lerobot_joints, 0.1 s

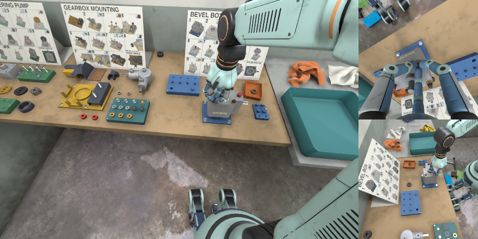R joints -10 3 105 -2 62 -16, 403 71 145, 0 0 -100, 89 46 0, 7, tips 0 -12 146, 10 5 146, -10 6 147. Torso joints 175. Camera 48 210 560, 53 0 -85, 0 -100 0
{"j1.pos": -10.5, "j2.pos": 2.7, "j3.pos": 104.6, "j4.pos": -2.5, "j5.pos": 62.0, "j6.pos": -16.0, "grip.pos": 5, "thumb_x.pos": 0.0, "thumb_y.pos": -11.7, "thumb_z.pos": 146.3, "index_x.pos": 9.7, "index_y.pos": 5.3, "index_z.pos": 146.5, "middle_x.pos": -9.6, "middle_y.pos": 6.0, "middle_z.pos": 146.5, "t1.pos": 174.8}

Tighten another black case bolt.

{"j1.pos": -10.5, "j2.pos": 2.8, "j3.pos": 104.5, "j4.pos": -2.4, "j5.pos": 62.1, "j6.pos": 13.9, "grip.pos": 0, "thumb_x.pos": 0.0, "thumb_y.pos": 0.9, "thumb_z.pos": 139.9, "index_x.pos": -6.9, "index_y.pos": -4.2, "index_z.pos": 136.0, "middle_x.pos": 6.7, "middle_y.pos": -3.6, "middle_z.pos": 136.1, "t1.pos": 174.9}
